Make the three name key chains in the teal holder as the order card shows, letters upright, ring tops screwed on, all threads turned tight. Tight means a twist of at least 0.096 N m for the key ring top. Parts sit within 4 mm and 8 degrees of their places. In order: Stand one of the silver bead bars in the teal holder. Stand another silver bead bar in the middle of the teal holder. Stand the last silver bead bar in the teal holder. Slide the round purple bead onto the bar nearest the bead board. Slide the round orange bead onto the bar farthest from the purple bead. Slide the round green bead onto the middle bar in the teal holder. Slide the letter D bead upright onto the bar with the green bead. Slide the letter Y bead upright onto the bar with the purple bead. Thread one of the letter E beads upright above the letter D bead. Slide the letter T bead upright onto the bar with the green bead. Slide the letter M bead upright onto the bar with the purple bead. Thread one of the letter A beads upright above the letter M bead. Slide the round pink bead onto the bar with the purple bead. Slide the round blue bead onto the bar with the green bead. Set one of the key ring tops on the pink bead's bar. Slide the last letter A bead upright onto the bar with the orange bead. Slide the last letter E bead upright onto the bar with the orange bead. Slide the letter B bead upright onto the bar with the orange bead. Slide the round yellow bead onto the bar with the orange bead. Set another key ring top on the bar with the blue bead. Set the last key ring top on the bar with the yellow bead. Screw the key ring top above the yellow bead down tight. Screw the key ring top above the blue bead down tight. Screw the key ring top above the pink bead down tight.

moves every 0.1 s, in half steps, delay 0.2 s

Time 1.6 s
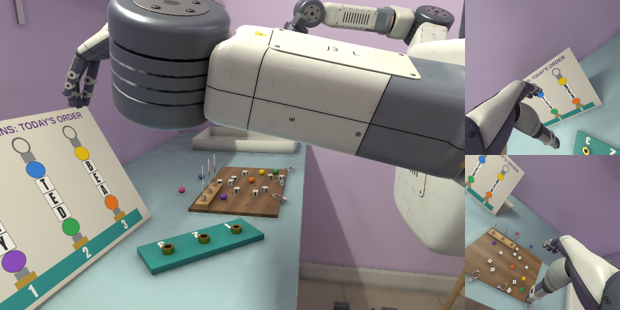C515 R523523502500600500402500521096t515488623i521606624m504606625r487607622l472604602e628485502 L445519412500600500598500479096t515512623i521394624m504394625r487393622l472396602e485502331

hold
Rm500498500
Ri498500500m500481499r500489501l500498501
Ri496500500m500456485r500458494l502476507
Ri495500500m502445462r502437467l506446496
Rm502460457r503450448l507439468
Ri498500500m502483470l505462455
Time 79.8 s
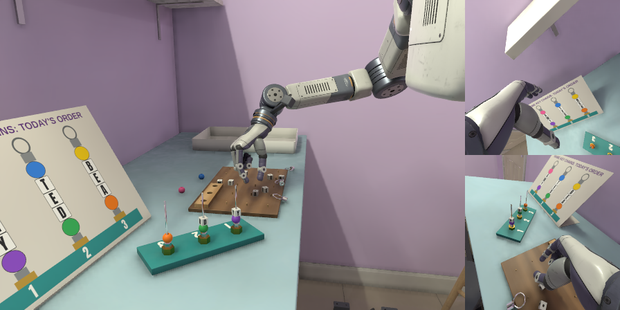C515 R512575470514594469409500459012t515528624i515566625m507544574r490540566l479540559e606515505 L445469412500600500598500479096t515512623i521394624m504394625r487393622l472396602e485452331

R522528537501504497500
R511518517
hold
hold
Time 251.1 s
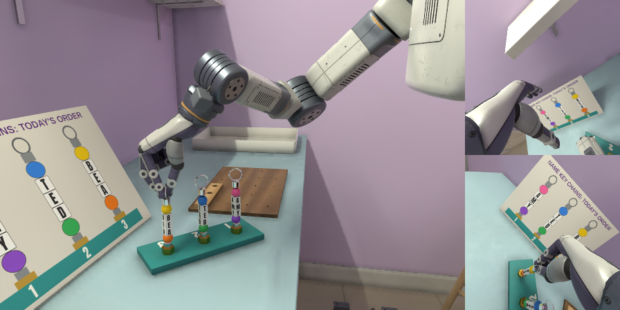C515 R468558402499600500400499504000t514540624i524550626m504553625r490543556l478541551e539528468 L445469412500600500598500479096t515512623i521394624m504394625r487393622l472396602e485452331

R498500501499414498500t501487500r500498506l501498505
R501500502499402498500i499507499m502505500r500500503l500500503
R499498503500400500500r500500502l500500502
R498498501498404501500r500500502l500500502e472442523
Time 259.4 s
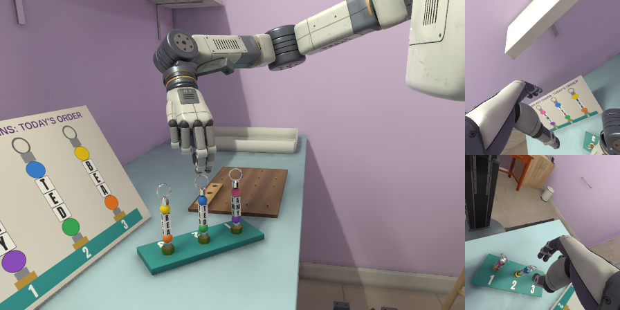C515 R483548412500600501533501406033t515522624i523570626m506571625r490540566l478539559e531496488 L445469412500600500598500479096t515512623i521394624m504394625r487393622l472396602e485452331

R500528500i500495500m500495500
R501526502t500501499i500499499m500498500
R503522501t501506498i500496499m500498499
R500514500t500505500i500495500m500496500
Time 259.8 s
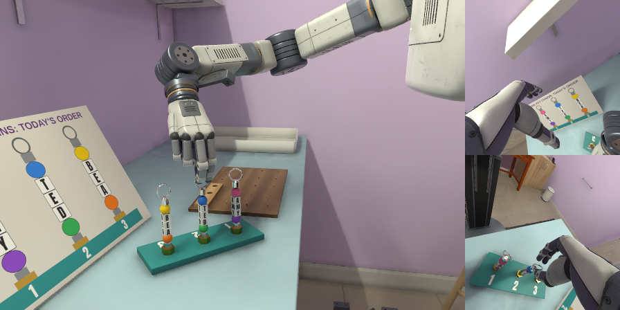C515 R484554412500600500534500406016t515532625i523562626m506564625r490540566l478539559e532499487 L445469412500600500598500479096t515512623i521394624m504394625r487393622l472396602e485452331

Rt500503500i500497500
Rt500502501i500496501m500496501
Rt500504500i500495500m500495500
Rm500495500
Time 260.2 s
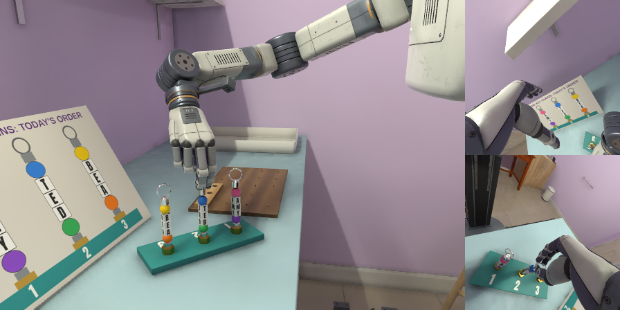C515 R484557412500600500534500406008t515536624i523558625m506560625r490540566l478539559e532501487 L445469412500600500598500479096t515512623i521394624m504394625r487393622l472396602e485452331

R500500500499508498500t500505500i500494500m500494500
R500500500499536498500t500504500m500495500e521496524
R500500500500568500500t500504499i500497499m500497499
R503500501501582502500t501513496i498492497m500494497r500501498l501500498
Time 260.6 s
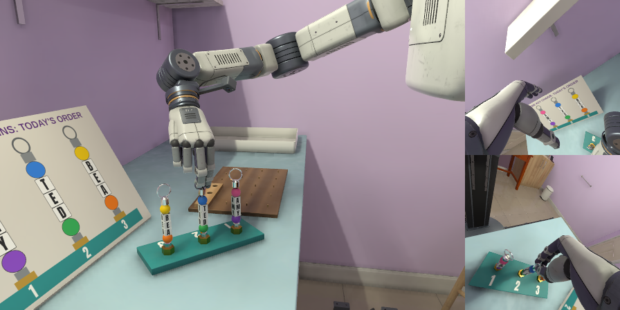C515 R484557412500600500528500404000t515541624i524553626m506554626r490540566l478539559e533501487 L445469412500600500598500479096t515512623i521394624m504394625r487393622l472396602e485452331

R503500501500586500500t502521491i497490495m499490494r500500497
R502498499498584501500t503522490i498491495m499489494r500500497l501500497
R500500500500582500500t504522491i498491496r500500497e533510520
R500500500500582500500r500500497l500500498
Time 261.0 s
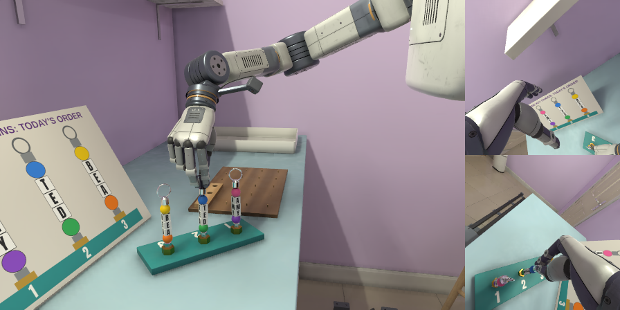C515 R484557412501600500469501405000t513542624i523548625m506552625r490540563l479539557e541500495 L445469412500600500598500479096t515512623i521394624m504394625r487393622l472396602e485452331

R500498500501586502500r500500497l500500498
R501498502503590501500r500500497l500500498
R500498500502596499500l500501498
R499498498502604499500t505522491r500501498l500501498
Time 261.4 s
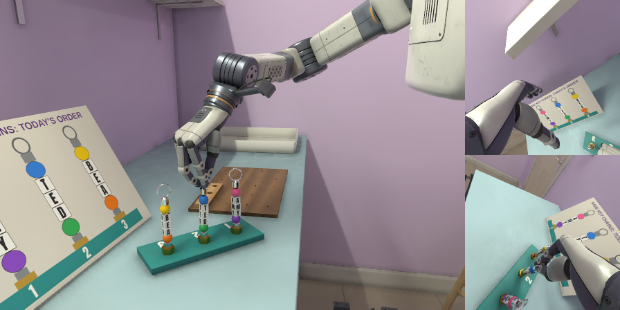C515 R484557412500600500420500440000t514542624i523547625m507552625r490540560l479540555e547504498 L445469412500600500598500479096t515512623i521394624m504394625r487393622l472396602e485452331

R499500498502606499500
R500498500503600501500e466554423
R502498499502578499500t503513495i498495498m499494497
Rt500502500i500499500m500499500
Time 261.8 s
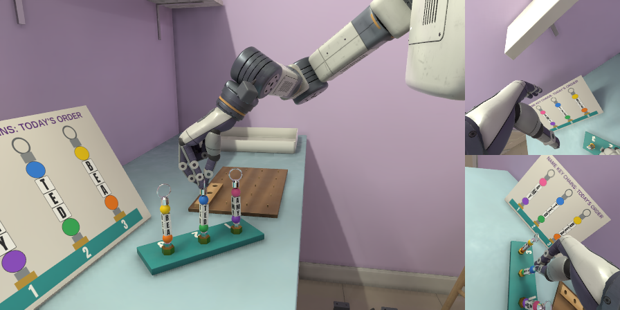C515 R484557412500600498401500511000t514542624i523547625m507552625r490541558l479541552e545517487 L445469412500600500598500479096t515512623i521394624m504394625r487393622l472396602e485452331

R502500499504502499500t500498500i500502501m500502500
R501500502504484499500t500497500i500504501m500504500
R501500502502470499500t500493500i499509501m500508500r500499502l500500502
R500500500500448500500t501481500i501521501m500519500r500499504l500500503
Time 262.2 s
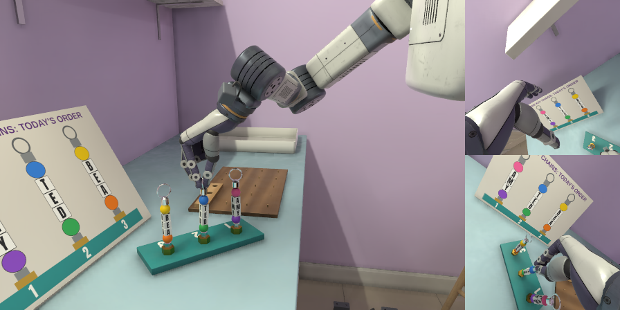C515 R484557412500600499406500534000t513540625i524549625m507553625r490541558l479541552e541522479 L445469412500600500598500479096t515512623i521394624m504394625r487393622l472396602e485452331

R500500500499426498500t501485500i501521501m499514500l500499503e522456562
R501500502499408498500l500500503
R501500502498402501500i500506498r500500502l500500502
R502500499498402501500t501499500i500502499r500500502l500500502e506434545
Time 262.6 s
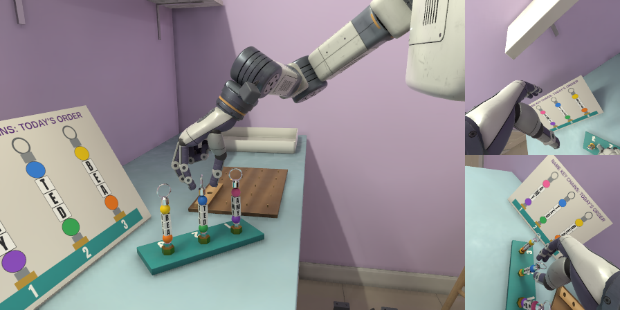C515 R484557412500600500400500497027t514526625i524565627m507569625r491540561l478540555e544516488 L445469412500600500598500479096t515512623i521394624m504394625r487393622l472396602e485452331

R500498500498408501500r500500502l500500502
R498498501498414501500r500500502
R498500501497418499500
R497500503499418498500r500501502l501499501
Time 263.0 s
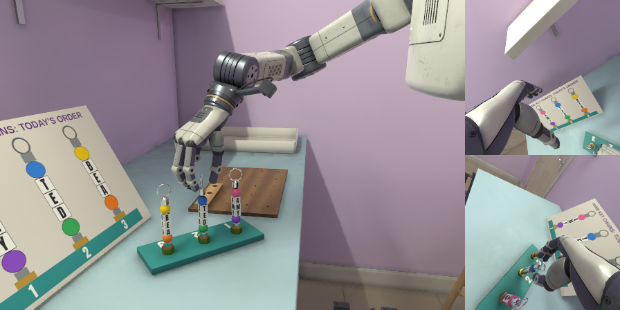C515 R484557412500600501431501427033t515523625i524571625m506571625r491540564l478540558e546503498 L445469412500600500598500479096t515512623i521394624m504394625r487393622l472396602e485452331

R498498501498416501500
R499500498497414499500
R499500498500406500500t500506500i500495500m500495500
R499500498500396500500
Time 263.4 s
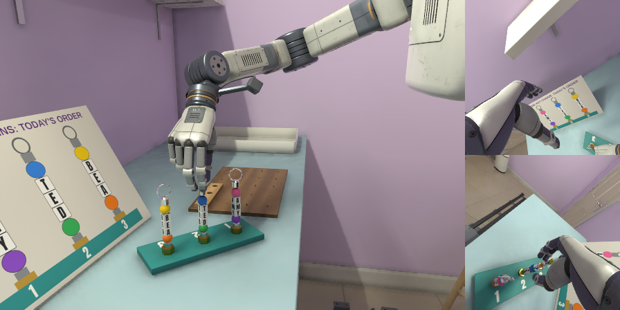C515 R484557412500600500486500401033t515523625i524571625m506571625r491540566l479539559e541498496 L445469412500600500598500479096t515512623i521394624m504394625r487393622l472396602e485452331

R499500498500392500500t500506500i500495500m500495500e434494428
R499500498500394500500t500505500i500495500m500495500
R500498500502406499500t500501500i500499500m500499500
R500500500502422499500t500507498i500496499m500497499r499500499l500500499
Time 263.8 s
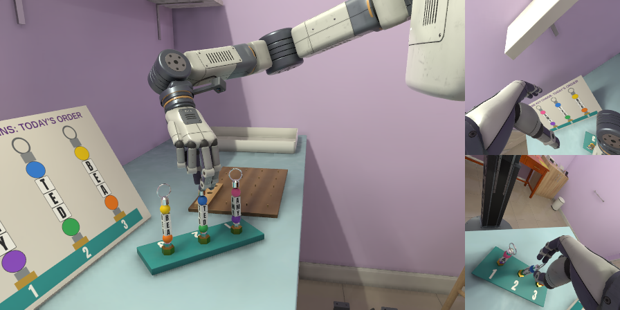C515 R484557412499600499558500418022t515529625i524565625m506565625r491541566l479539559e529499484 L445469412500600500598500479096t515512623i521394624m504394625r487393622l472396602e485452331

R501500502502444499500t500505500i500495500m500495500r499500500l500500501e469486456
R501502502502464499500m500496500l500500501
R499500503502482499500t500502500i500496500m500496500
Rt500504500i500495500m500495500
